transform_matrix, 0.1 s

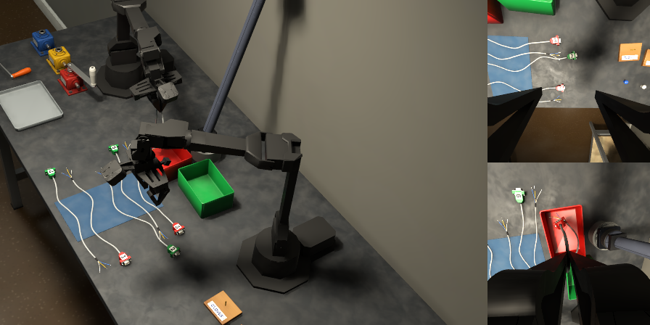R 147 -41 217, -11 7 -99, -99 5 12, 3. L 349 279 255, -4 4 -100, 3 100 3, 66. Camera 874 1291 1495, -45 -56 -70, -83 55 9
right matrix: -0.058 -0.992 -0.112 0.147 -0.996 0.050 0.073 -0.041 -0.067 0.116 -0.991 0.217; gripper: 0.003
left matrix: -0.999 0.027 -0.041 0.349 0.026 0.999 0.036 0.279 0.042 0.035 -0.999 0.255; gripper: 0.066

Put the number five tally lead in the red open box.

right matrix: -0.093 -0.976 -0.198 0.136 -0.994 0.079 0.077 -0.014 -0.059 0.204 -0.977 0.194; gripper: 0.000
left matrix: -0.999 0.028 -0.040 0.349 0.026 0.999 0.037 0.279 0.041 0.036 -0.999 0.255
